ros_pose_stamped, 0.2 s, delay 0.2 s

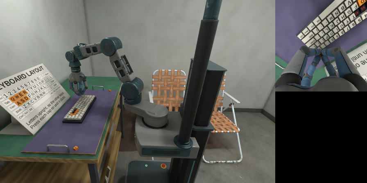R 586 -217 76, 0 0 -100, 99 11 0, 11, tips 0 -16 157, 15 0 157, 0 15 157, -15 0 157. Base. Camera 161 675 529, 1 -90 -43, -100 -2 2
pose: {position: {x: 0.5860, y: -0.2174, z: 0.0758}, orientation: {x: 0.666, y: 0.746, z: 0.000, w: 0.003}}
gripper: {position: 0.0114}
thumb: {thumb_x: 0.0000, thumb_y: -0.0156, thumb_z: 0.1572}
index: {index_x: 0.0153, index_y: 0.0000, index_z: 0.1571}
middle: {middle_x: 0.0000, middle_y: 0.0148, middle_z: 0.1569}
ring: {ring_x: -0.0153, ring_y: 0.0000, ring_z: 0.1567}
base: {forward: 0.0000, left: 0.0000, turn_left: 0.000}

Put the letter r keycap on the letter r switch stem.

pose: {position: {x: 0.5657, y: -0.1091, z: 0.0816}, orientation: {x: 0.692, y: 0.722, z: -0.001, w: 0.000}}
gripper: {position: 0.0000}
thumb: {thumb_x: 0.0000, thumb_y: -0.0142, thumb_z: 0.1564}
index: {index_x: 0.0135, index_y: 0.0000, index_z: 0.1563}
middle: {middle_x: 0.0000, middle_y: 0.0124, middle_z: 0.1559}
ring: {ring_x: -0.0140, ring_y: 0.0000, ring_z: 0.1560}
base: {forward: 0.0001, left: 0.0000, turn_left: 0.000}
